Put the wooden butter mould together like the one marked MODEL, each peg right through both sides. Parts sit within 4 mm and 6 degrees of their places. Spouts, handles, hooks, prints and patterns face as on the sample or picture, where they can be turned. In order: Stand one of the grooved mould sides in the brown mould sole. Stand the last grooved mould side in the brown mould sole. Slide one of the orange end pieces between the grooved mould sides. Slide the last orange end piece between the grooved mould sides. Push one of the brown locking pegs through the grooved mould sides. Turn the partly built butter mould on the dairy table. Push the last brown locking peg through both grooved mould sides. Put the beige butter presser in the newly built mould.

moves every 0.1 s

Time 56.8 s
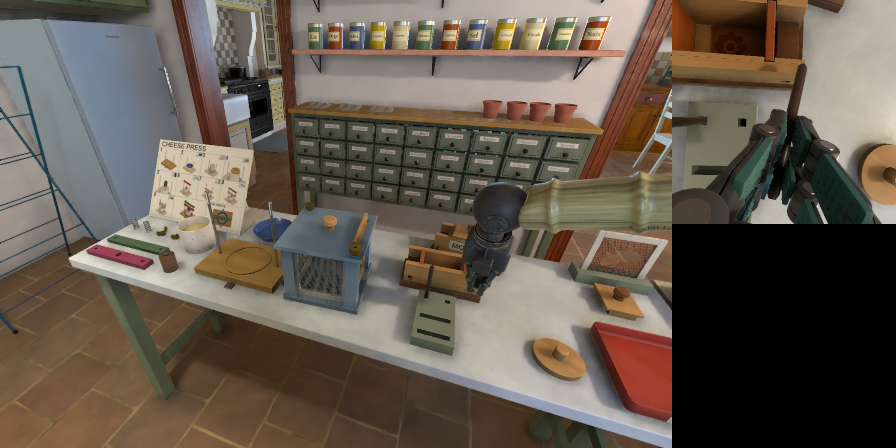C531 R577614383518593531586500450009e653522291

R502503498513488493500
R503503498513488493500
R502503498511489495500e512509489
R501503498509491496500
R501502499506494497500
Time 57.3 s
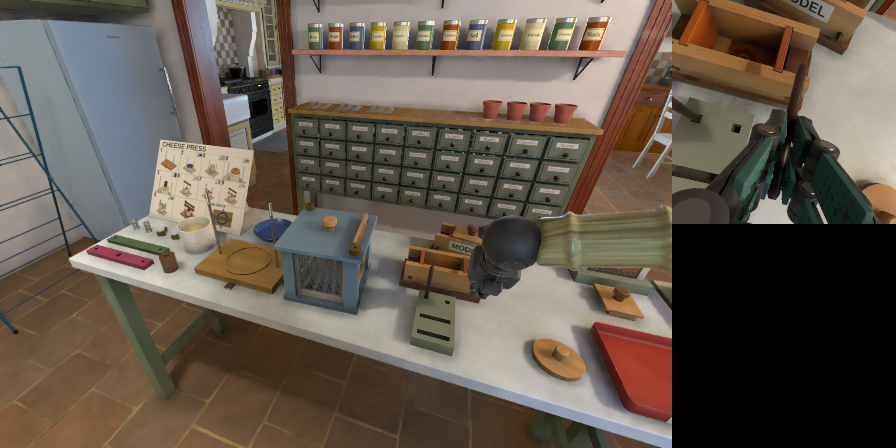C531 R578616382518583553595500468009e658526285

R501501499504497498500
R500499500502499499500
hold
hold
hold
R499504497
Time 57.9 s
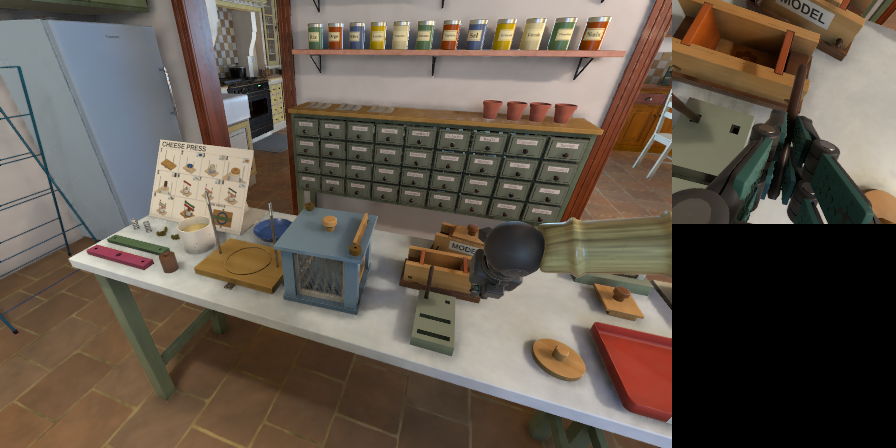C531 R578616382518581555595500469009e659526285

R498508494
R497516491501500500500
R496523489
R497528493
R499530498
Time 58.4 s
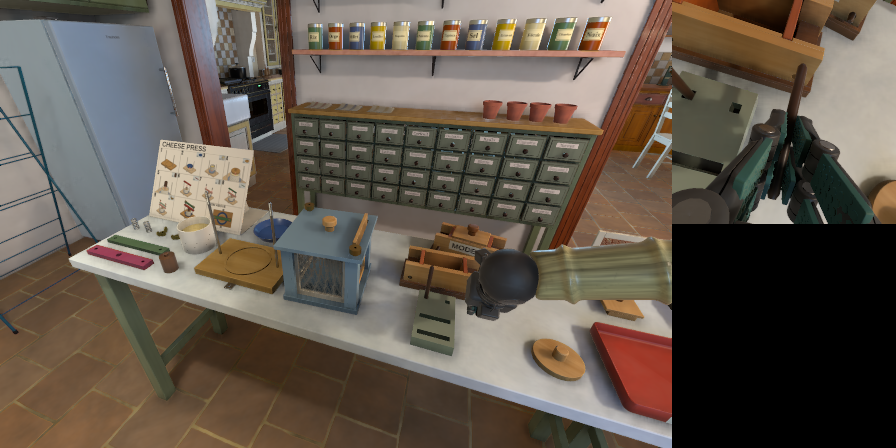C531 R577628378518581556595500469009e659530287

R500527500
R500521500
R500513502
R501506505
R502502506
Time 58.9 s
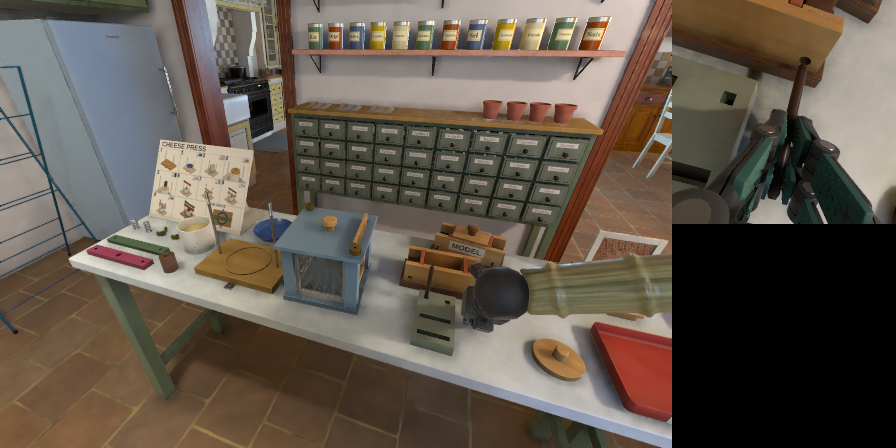C531 R577636380518581556595500469009e658535292

R502500506
R502499506
R502499506
R501500505
R500500504
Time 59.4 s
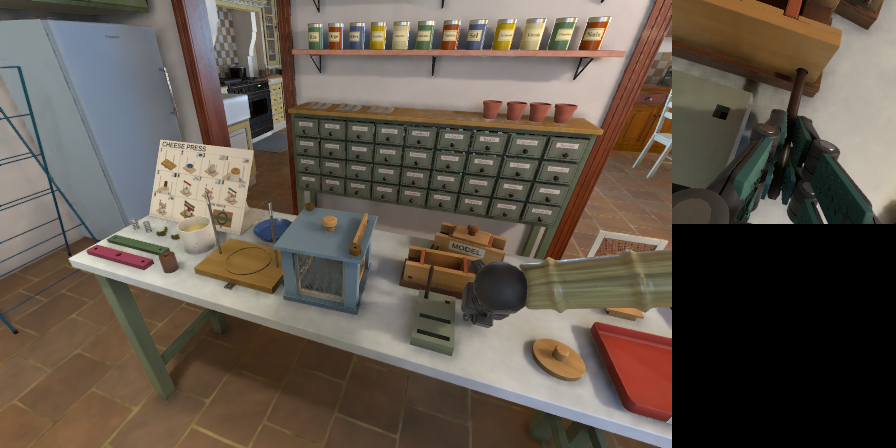C531 R579636383518581556595500469009e658535293

hold
hold
hold
R501499501
R501499503
R501500506
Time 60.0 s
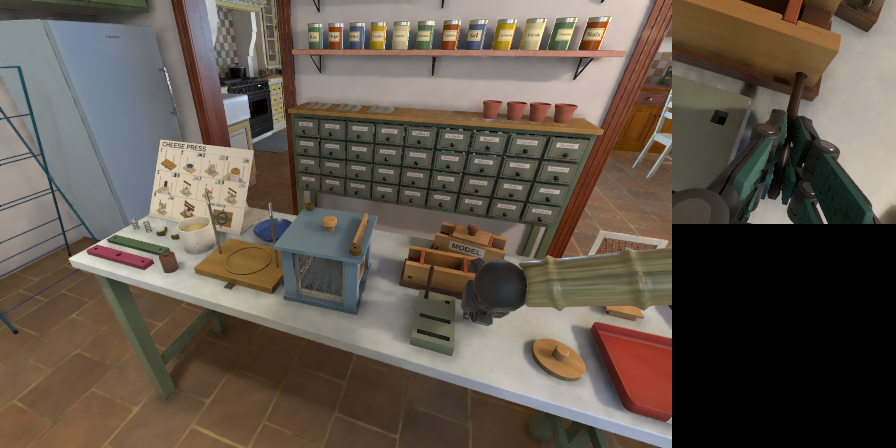C531 R579636384518581556595500469009e658535293

R502500507
R503500508
R503500509
R503500511
R504500512
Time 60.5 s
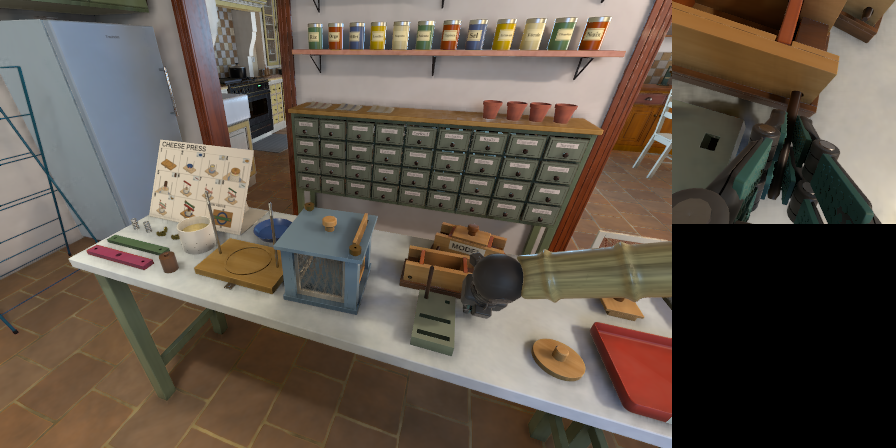C531 R581636390518581556595500469009e657534294

R504500511
R503500509
R501500505
R500500502
hold
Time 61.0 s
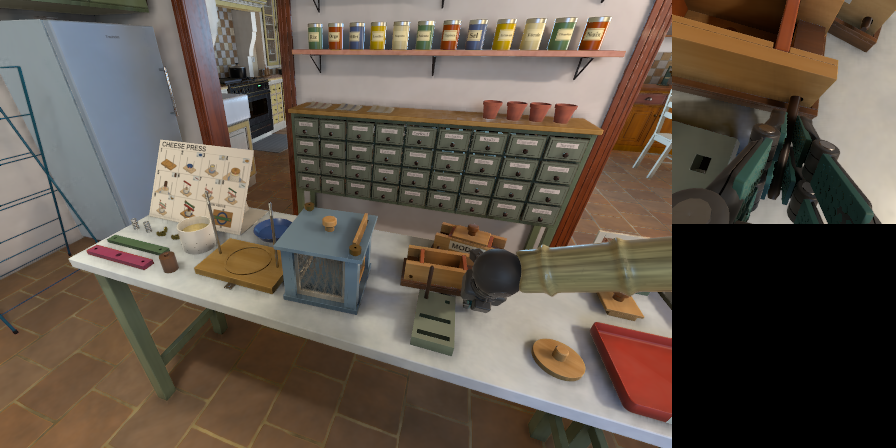C531 R582636393518581556595500469009e656535296

hold
R500500500500500500511
hold
hold
hold
R499499499
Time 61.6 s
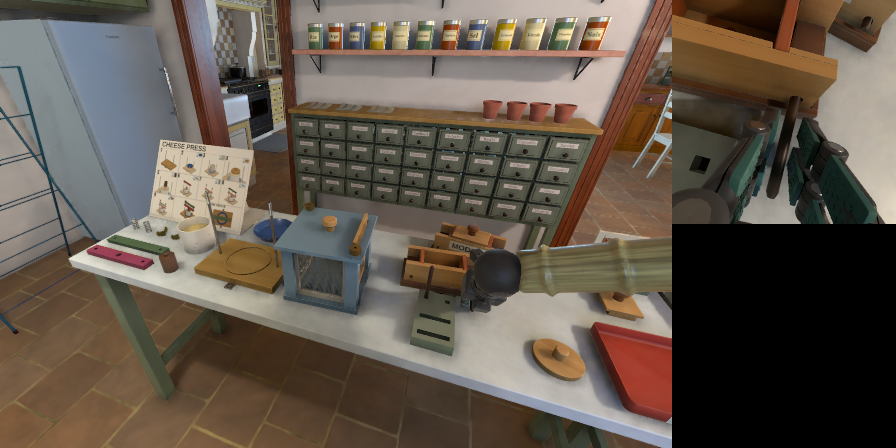C531 R582636393518581556595500469020e656535296

R498499495498499500500
R497500490496499501500
R496501481493498502500
R494501473491498503500e507500488
R493501470489497504500
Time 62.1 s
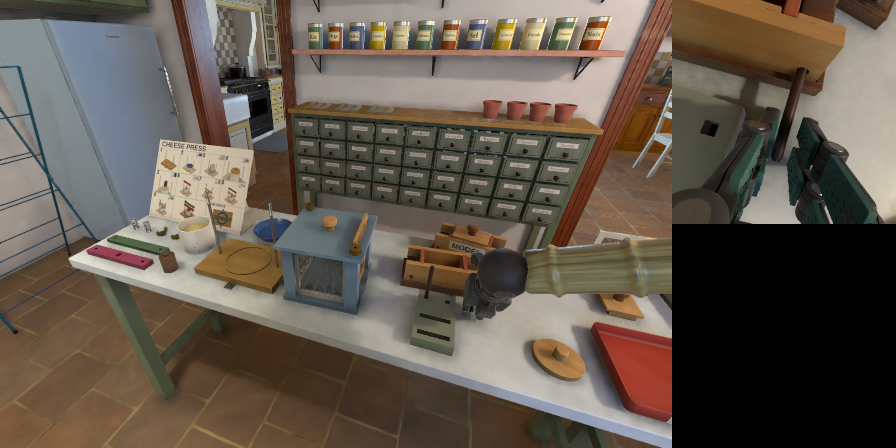C531 R580637385514586548596500472020e658534292

R493502471489497504500
R495501478491498503500
R497500487494499501500
R498500494
hold
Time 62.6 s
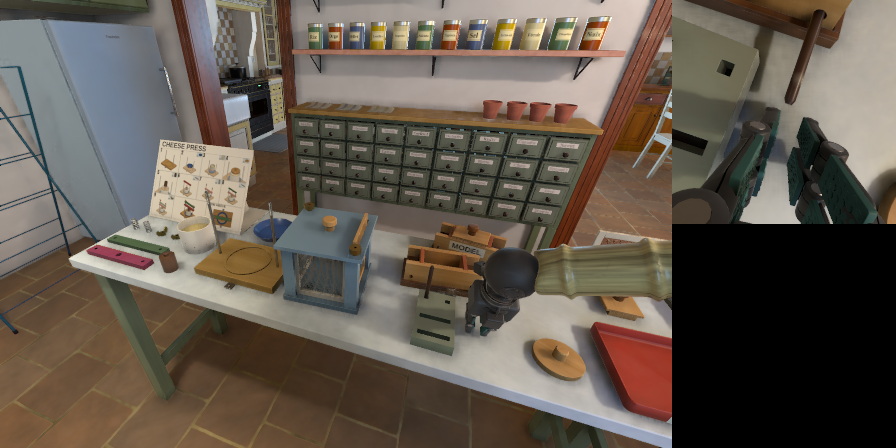C531 R578637375510592537597500475020e660533288

hold
R500500500500500500480
hold
hold
hold
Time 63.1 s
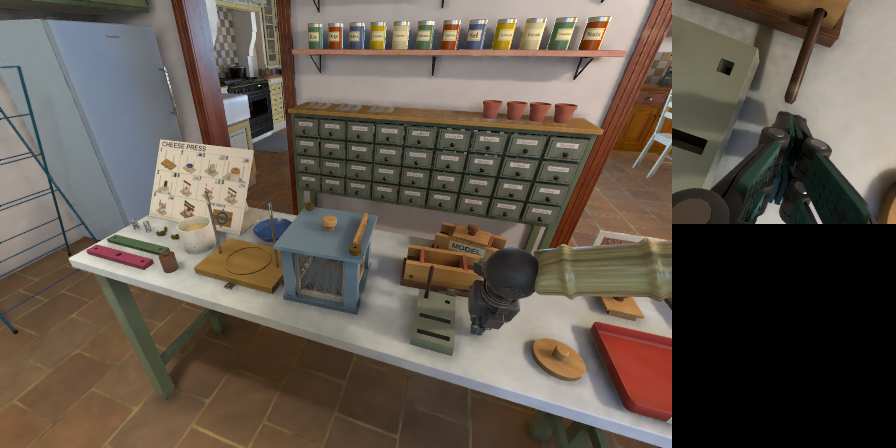C531 R578637375510592537597500475000e660533288

hold
R500500503
R501500507
R503500510
R504499513
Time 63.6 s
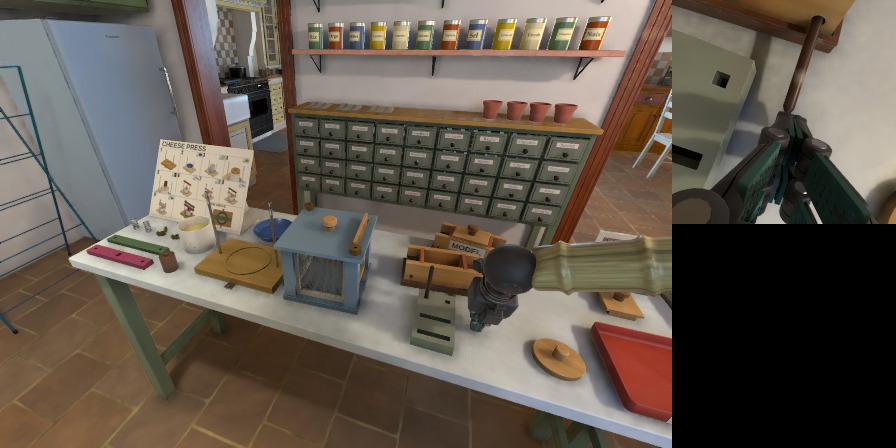C531 R579637378510592537597500475000e659533289

R504499515
R504500517
R504500517
R504500517
R504500516
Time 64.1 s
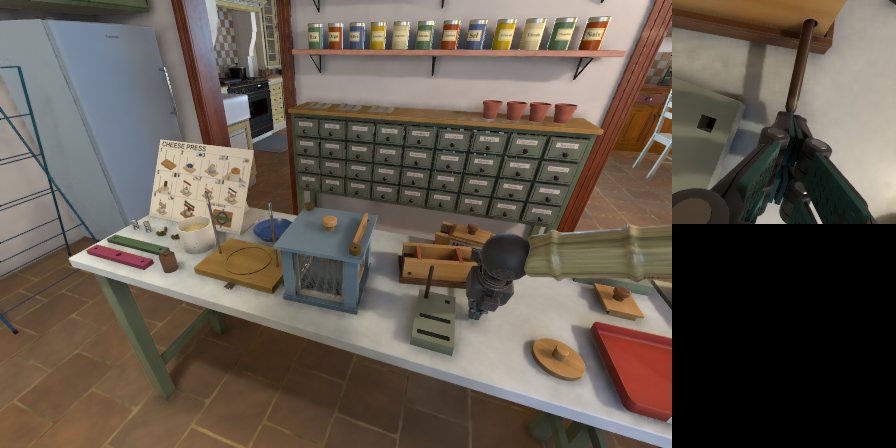C531 R581637387510593537597500475000e657533293

R504500516
R503500512
R502500509
R501499507
R501499506
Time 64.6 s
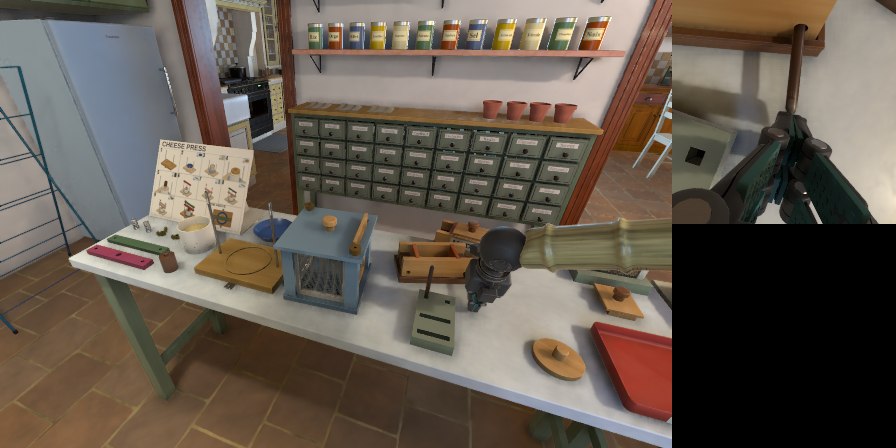C531 R583637393510593537597500475000e655533296

R501500504
R500500501
hold
hold
R498497495
R497493491
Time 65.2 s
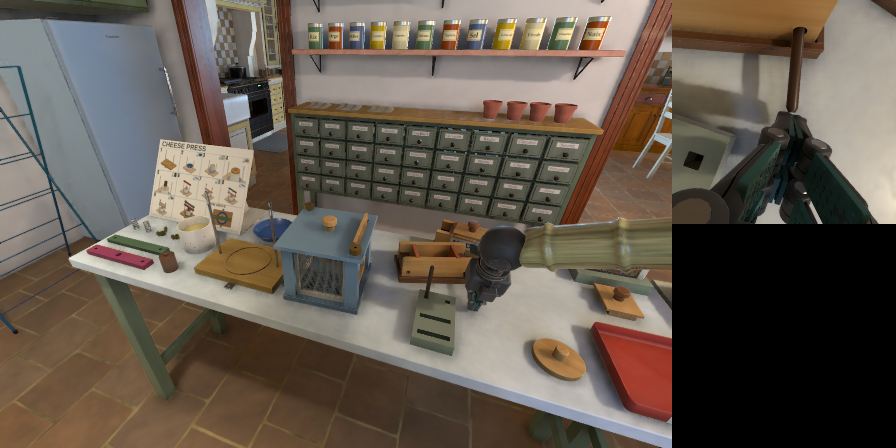C531 R583637393510592537597500475000e655533295

R497482491
R498472496500500500536
R498468511501497500500
R498469527503495500500e496494502
R498472539504493499500e492496509
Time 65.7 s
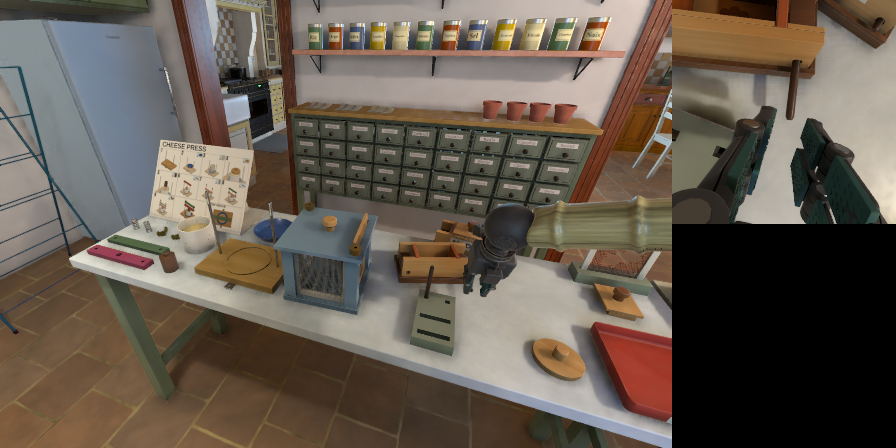C531 R582623396508592539598500479037e655529292

R498475546505491499500
R498482549506491499500
R497488550506491499500
R498494545505492499500
R499497537505493500500
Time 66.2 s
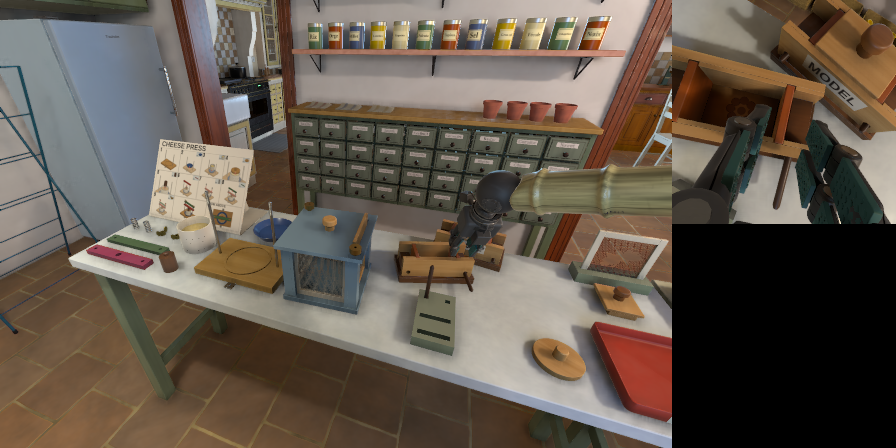C531 R580614419503588547600500494036e648528302

R499497525504495500500
R499499514503497500500
R499500506
R500500502
hold
